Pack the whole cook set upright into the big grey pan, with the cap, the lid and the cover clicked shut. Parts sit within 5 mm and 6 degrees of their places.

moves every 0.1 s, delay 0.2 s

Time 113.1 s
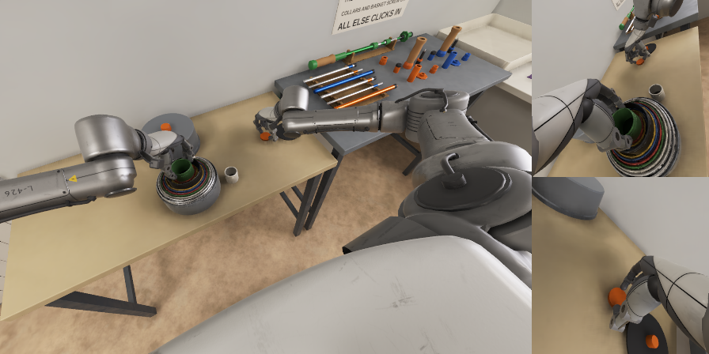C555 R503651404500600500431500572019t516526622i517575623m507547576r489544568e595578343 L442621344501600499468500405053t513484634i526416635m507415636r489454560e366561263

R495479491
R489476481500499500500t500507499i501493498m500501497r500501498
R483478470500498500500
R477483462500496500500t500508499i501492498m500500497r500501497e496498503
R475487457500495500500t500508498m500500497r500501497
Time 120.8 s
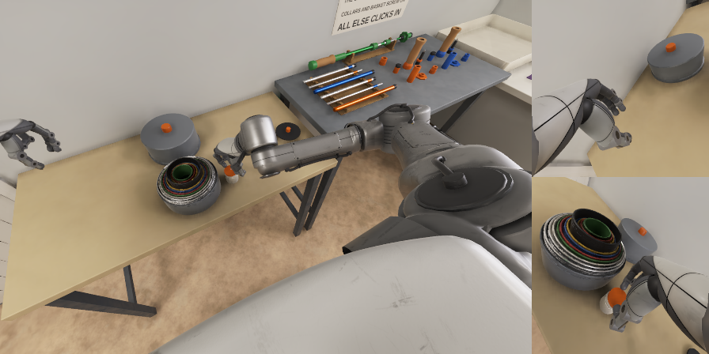C555 R474641356500600499419501559020t516525621i518575622m507548570r489546562e583588345 L354612347500600500499500400044t514480634i526420635m507419635r489457572e352542235

R501504499
R502498499
R501497499
hold
Rt500505499i500494499
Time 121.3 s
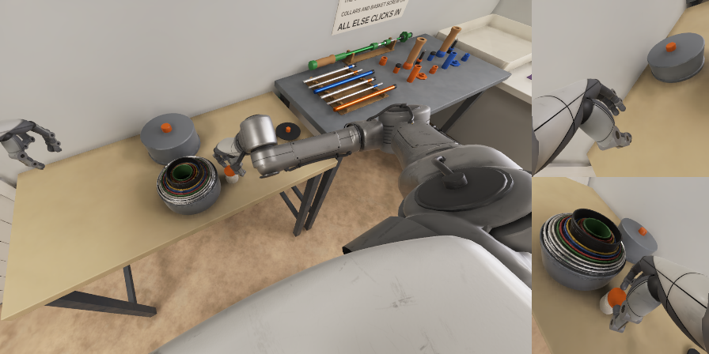C555 R474641356500600498420502559020t516525622i518575622m507548570r489546562e584587345 L354612347500600499499499400044t514480634i526420635m507419635r489457572e352542235

hold
R501499499
hold
hold
R502499500
hold
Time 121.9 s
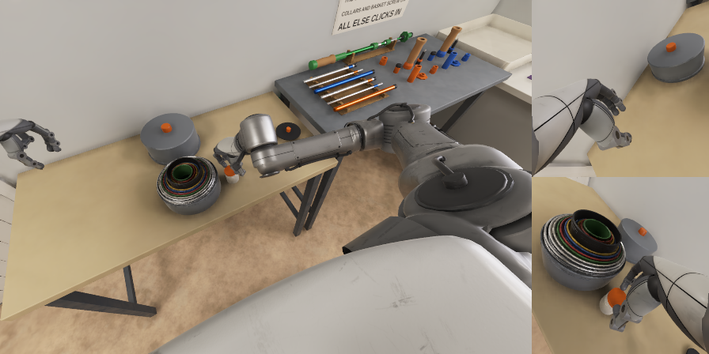C555 R474640356501600498420502559020t516526622i517575623m507548570r489546562e584587345 L354612347500600500499500400044t514480634i526420635m507419635r489457572e352542235

hold
hold
R501495499
R501489499
R500480499
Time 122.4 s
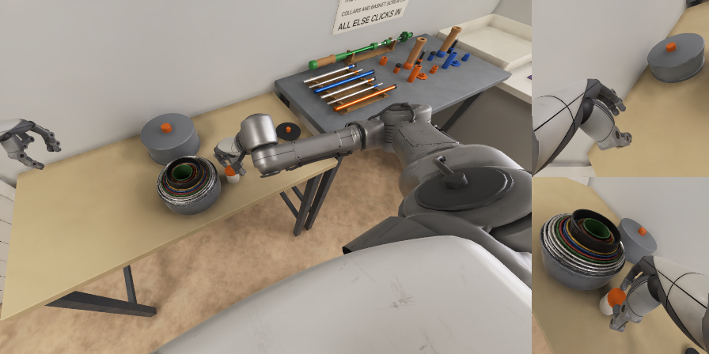C555 R474640356501600498420502559020t516526622i517575623m507548570r489546562e584587345 L354612347500600500499500400044t514480634i526420635m507419635r489457572e352542235

R499471499
R497461498
R494454497e490472515
R488450495500498500500
R481451493500494500500
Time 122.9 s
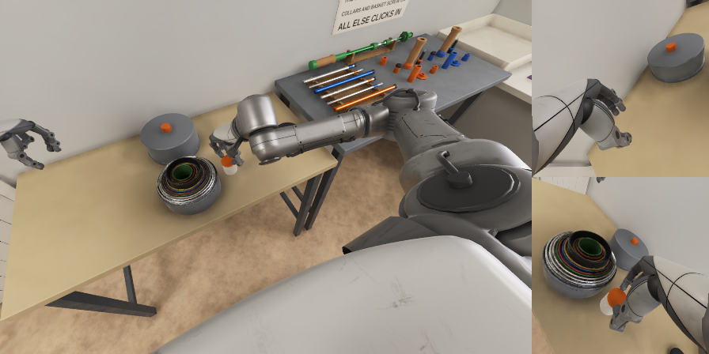C555 R473625355501600498420501559020t516526622i517575623m507548570r489546562e583581348 L354612347500600499499499400044t514480634i526420635m507419635r489457572e352542235

R471459489499490501500
R463469486499487501500
R458484484499484502500t500505499i501494498
R457497484499483502500
R463507486499486502500
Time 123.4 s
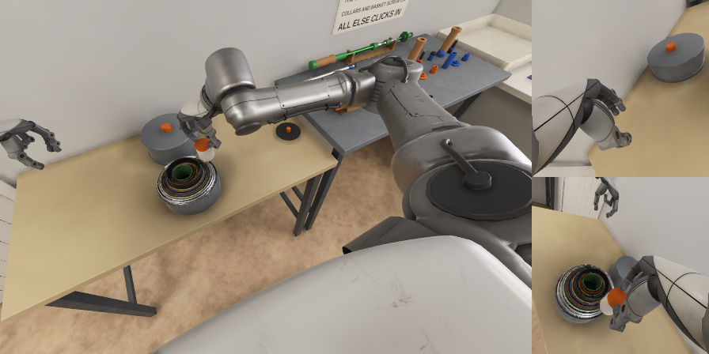C555 R458604350500600498411501545020t516526622i517575623m507548570r489546562e570567356 L354612347500600499499499400044t514480634i526420635m507419635r489457572e352542235

R472512489500491502500t500505499
R483513493500496501500t500505499
R491511496500499501500t500505499
R497506499t500505499
R501502500t500505499
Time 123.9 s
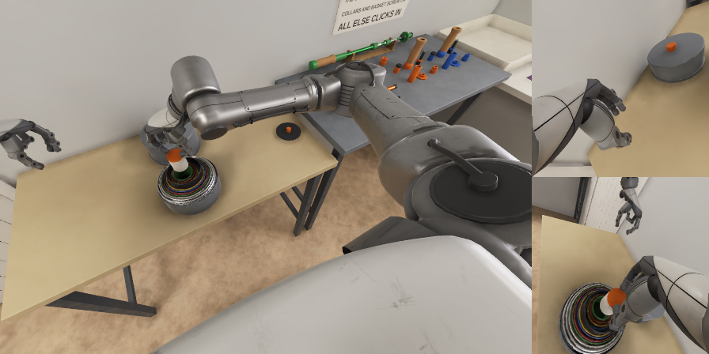C555 R442609344499600496404500527020t516525622i517574623m507548570r489546562e554570358 L354612346500600500499500400044t514480634i526420635m507419635r489457572e352542235

Rt500505499
Rt500505499
R501501499t500505499
R502510500499499501500t500505499e502504499
R503520501497499501500t500505499i501495498 Le501498503
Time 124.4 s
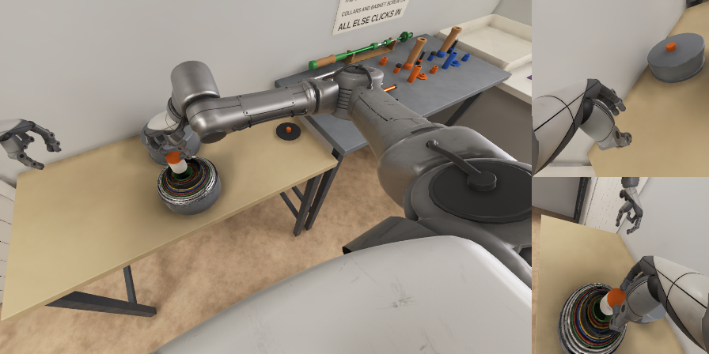C555 R441610344498600496404499528020t516525622i517574623m507548570r489546562e553572357 L354612346500600500499500400044t514480634i526420635m507419635r489457572e352542235

R503523501t500505499
R503521499t500505499
R504521499t500505499
R503519499t500505499r500499501
R503515499t500505499
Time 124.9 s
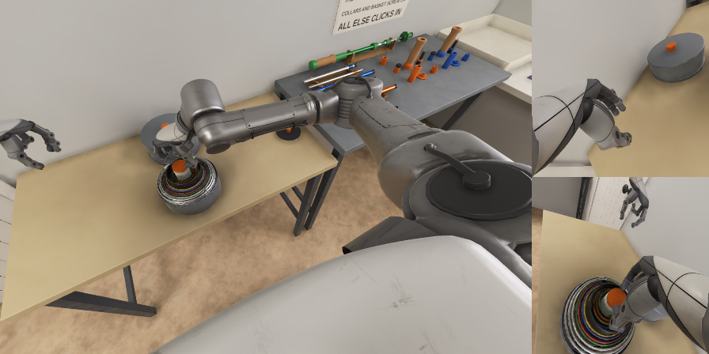C555 R442621344498600494404499527020t515525622i518574623m507548570r489546562e555577355 L354612346500600500499500400044t514480634i526420635m507419635r489457572e352541235

R502510499t500505499
R501505500t500505499
Rt500505499
Rt500505499m500500501
Rt500505499
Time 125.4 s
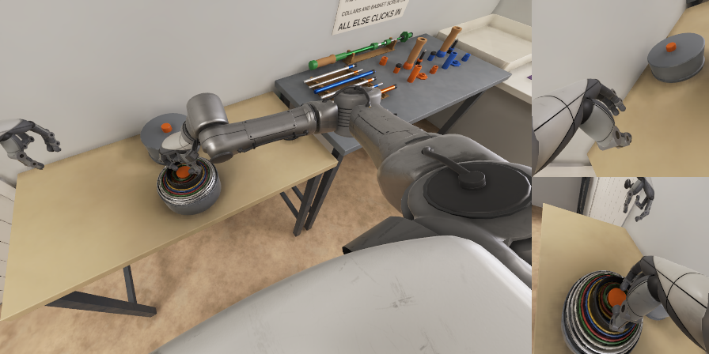C555 R442627345498600494404499527020t515525622i518574623m507548570r489545563e556582353 L354612346500600500499500400044t514480634i526420635m507419635r489457572e352541235

Rt500505499
R504499500t500505499
R506499500t500505499
R505499500t500505499
R502499500t500505499
R499499499t500505499
R497499498t500504499i501497499
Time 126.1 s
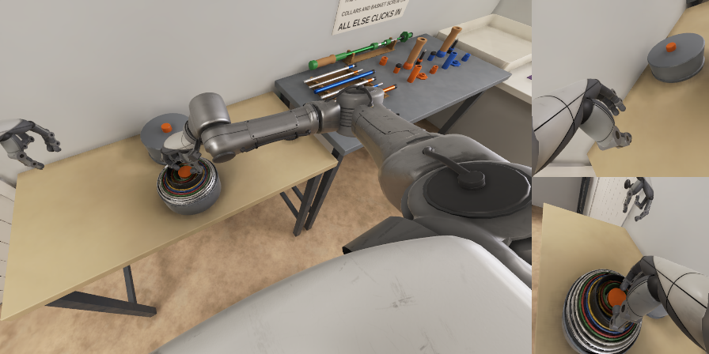C555 R443627345497600494404499527020t515525622i518574623m507548571r489545563e557582353 L354612346500600500499500400044t514480634i526420635m507419635r489457572e352541235

Rt500501500i500499500
Rt500499500i500501500
hold
Rt500498500i500502500
Rt499498500i499504500m500499504r500499503
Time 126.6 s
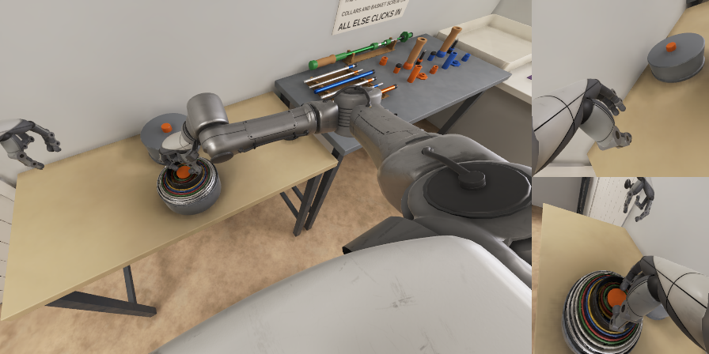C555 R442627344498600494404499527020t515525623i518574623m507548571r489545563e556582353 L354612346500600500499500400044t514480634i526420635m507419635r489457572e352541235

Rm500499506r500499506
Rm500500506r500499506
R501498499m500500505r500499505
R501491499
R503483501m500500502r500500502
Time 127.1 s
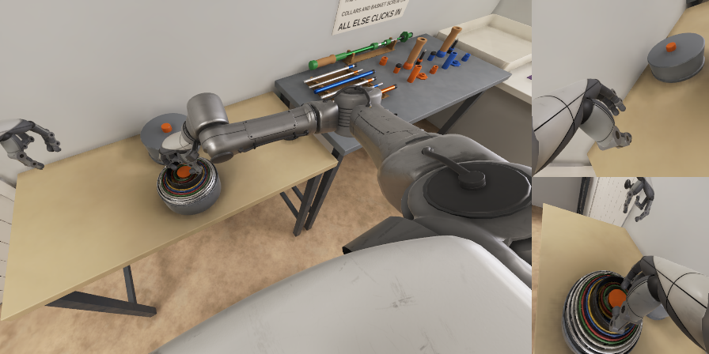C555 R442627344498600494404499527024t515523623i517578623m507547577r489544569e556582353 L354612346500600500499500400044t514480634i526420635m507419635r489457572e352541235

R513482510m500500501
R525485518500502500500m500500501
R534490525500505500500
R539496530500507499500
R540500532501509499500e536488496
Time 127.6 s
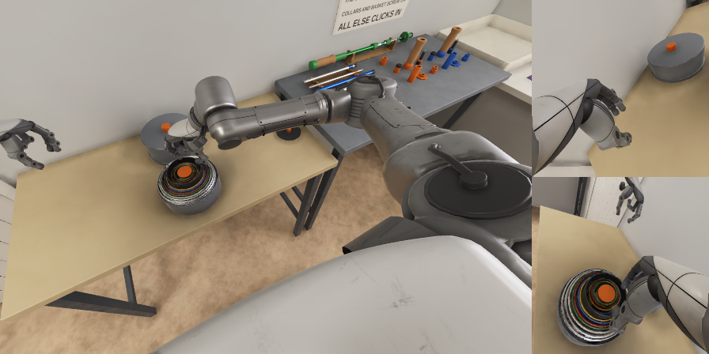C555 R450619350497600494404499529024t515523623i517578623m507547580r489544571e562577355 L354612346501600500499500400044t514480634i526420635m507419635r489457572e352541235

R540502532501510499500
R540503531501510499500
R540504531501511499500
R540505532501511499500
R540506531501511499500
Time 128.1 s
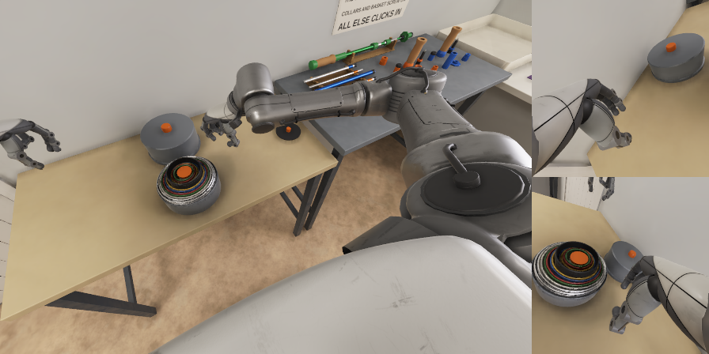C555 R471620368498600496411500546024t515523623i517578623m507547580r489544571e582571352 L354612346500600500499500400044t514480634i526420635m507419635r489457572e352541235

R539506531501511499500
R539507531501511499500
R539508531502511499500e521493490
R539509530502511499500
R539509531501511499500
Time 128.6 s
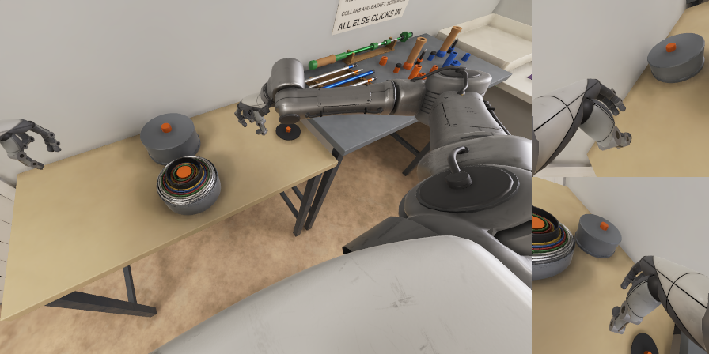C555 R493624385498600497423500563024t515523623i517578623m507547580r489544571e598567345 L354612347500600500499500400044t514480634i526420635m507419635r489457572e352541235

R539511531501510499500
R538512530501510499500
R536513529501509499500
R533514525501506499500
R527514520501503500500
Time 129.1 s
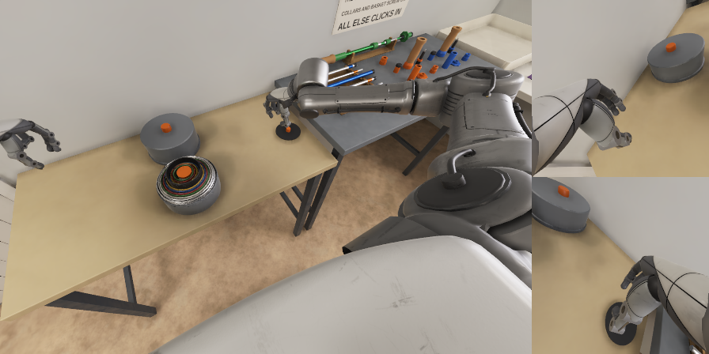C555 R514630403499600499437500577024t515523623i517578623m507547580r489544571e607565340 L354612347500600500499500400044t514480634i526420635m507419635r489457572e352541235

R518514513
R510512508
R504507503
hold
hold
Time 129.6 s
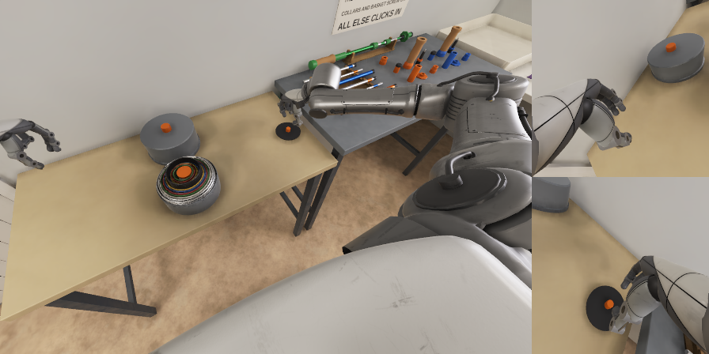C555 R525638411499600499440500580024t515523623i517578623m507547580r489544571e609566338 L354612347500600499499499400044t514480634i526420635m507419635r489457572e352541235

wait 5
Ri500502502m500500501
Rt499494506i501509508m499501512
Rt496483511i502521512m498515537
Rt495473510i506527509m499539550
Rt496476504i507519504m501561539
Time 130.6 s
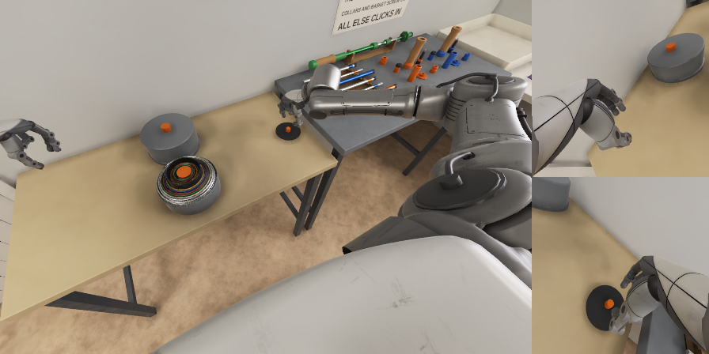C555 R525638411500600500440500580031t514519626i517585629m506547588r489544571e609566338 L354612347500600499499499400044t514480634i526420635m507419635r489457572e352541235

Ri506508500m502550517
Rt499493499i503504499m502529502
hold
Rt500498500m500503500
hold
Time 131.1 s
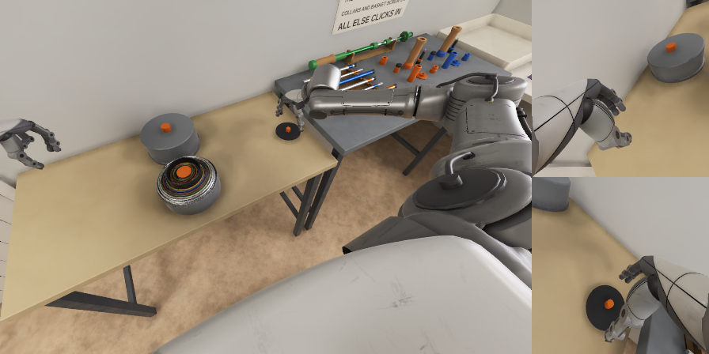C555 R525638411500600500440500580104t509491633i525610635m507611635r489544571e609566338 L354612347500600499499499400044t514480634i526420635m507419635r489457572e352541235

Rt501505501i500495501m500495501
Rt501509501i500491501m500491500
Rt502511500i500489500m500489500
Rt502510500i501490500m500489500
Rt502509500i501490500m500489500
Rt501509500i500490500m500489500
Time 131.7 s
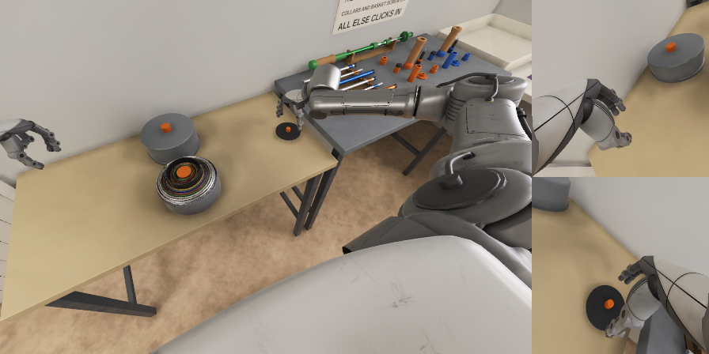C555 R525638411500600500440500580088t510499634i525602636m507604635r489544571e609566338 L354612347500600499499499400044t514480634i526420635m507419635r489457572e352541235

Rt502510500i500489500m500489500
Rt502510500i500490500m500490500
Rt502510500i500490500m500489500
Rt502510500i500489500m500489500
Rt502509500i500494500m500495500
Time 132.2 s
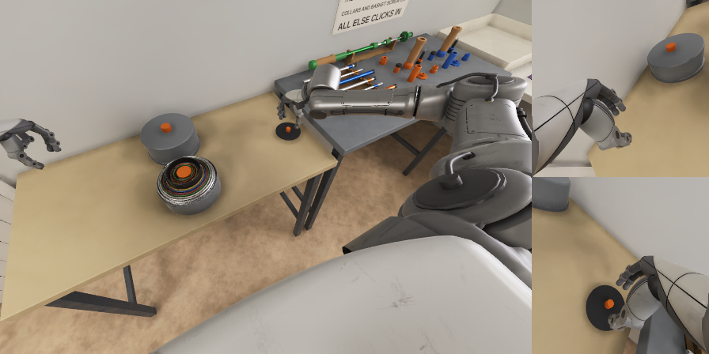C555 R525638411500600500440500580057t513514634i526586636m507587635r489544571e609566338 L354612347500600499499499400044t514480634i526420635m507419635r489457572e352541235

Rt500502500i500495500m500495500
Rt500502500
Rt500499500m500499500
Rt500507499i500496499m500497499r500500499
Rt500501500i500500499m500499500r500500501
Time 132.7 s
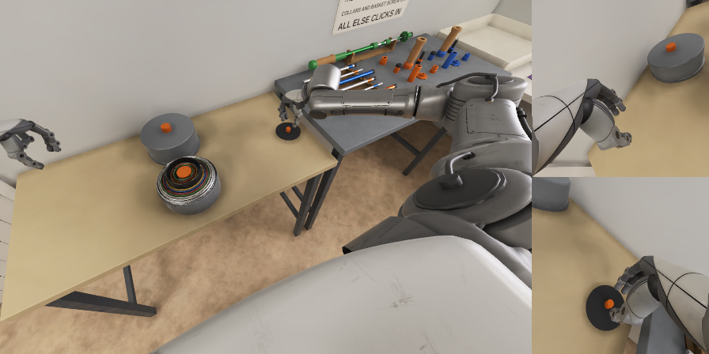C555 R525638411500600500440500580036t514523634i526575636m507576636r489544571e609566338 L354612347500600499499499400044t514480634i526420635m507419635r489457572e352541235

Rt500501500i500499500m500499500
Rt500500501i500502500r500500501
R500502499
R500508498t500501500i500501500
R500514498501501499500
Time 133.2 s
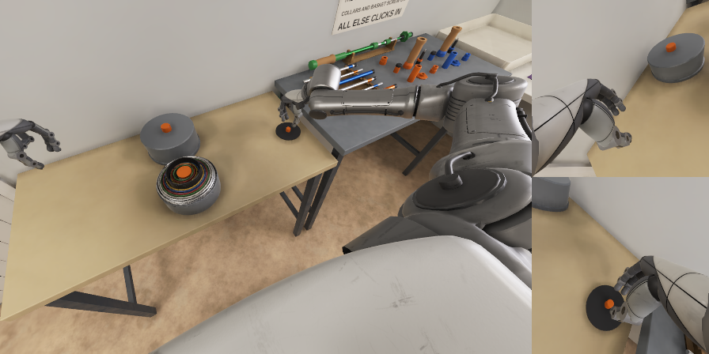C555 R525638411500600500440500580032t515526634i526574635m507574635r489544572e609566338 L354612347500600499499499400044t514480634i526420635m507419635r489457572e352541235

R500517499e494511501
R500515499
R500510499
R500505498
R500501499
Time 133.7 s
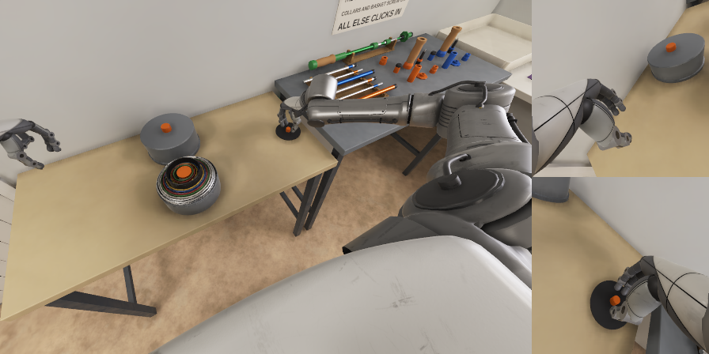C555 R525646411500600500441500580031t515527634i526575635m507574635r489544572e607571337 L354612347500600499499499400044t514480634i526420635m507419635r489457572e352541235

hold
hold
Rt501503500i500497500m500497500
Rt501505500i500496500m500495500
Ri500495500m500495500
Rt501504500i500495500m500495500
